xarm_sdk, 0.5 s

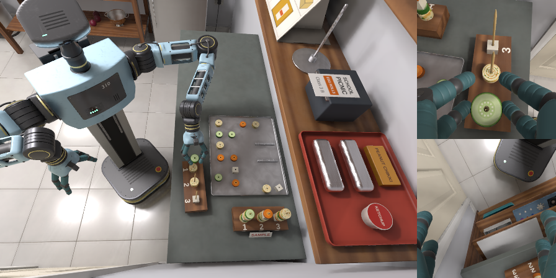R 301 -219 274, 0 0 -100, -39 92 0, 112, tips 19 -66 131, 19 66 131, -19 66 131, -19 -66 131. L 505 156 182, 54 -34 -77, -53 -85 0, 24, tips 19 20 130, 19 -20 130, -19 -24 131, -19 25 131. Base. Camera 765 -105 1027, -31 38 -87, 68 73 8
right.set_servo_cartesian([301.4, -219.3, 273.5, 179.9, -0.1, -157.1])
right.set_gripper_position(850)
right.move_thumb(18.6, -65.9, 131.1)
right.move_index(18.6, 65.7, 131.2)
right.move_middle(-18.6, 65.7, 131.2)
right.move_ring(-18.6, -65.7, 131.2)
left.set_servo_cartesian([505.2, 155.5, 181.5, -179.8, -39.8, -32.2])
left.set_gripper_position(182)
left.move_thumb(18.9, 20.4, 130.2)
left.move_index(18.6, -19.7, 130.1)
left.move_middle(-18.6, -24.3, 130.7)
left.move_ring(-18.6, 24.6, 130.9)
base.move(0.0, 0.0, 0.0)

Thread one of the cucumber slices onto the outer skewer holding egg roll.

right.set_servo_cartesian([302.0, -219.5, 273.2, 179.9, -0.3, -157.1])
left.set_servo_cartesian([503.2, 150.1, 90.2, -179.8, -39.8, -32.2])
left.set_gripper_position(180)
left.move_thumb(19.0, 20.2, 130.1)
left.move_index(18.6, -19.1, 130.0)
left.move_middle(-18.6, -19.8, 129.5)
left.move_ring(-18.6, 20.0, 129.5)
base.move(-0.2, 0.0, 0.0)
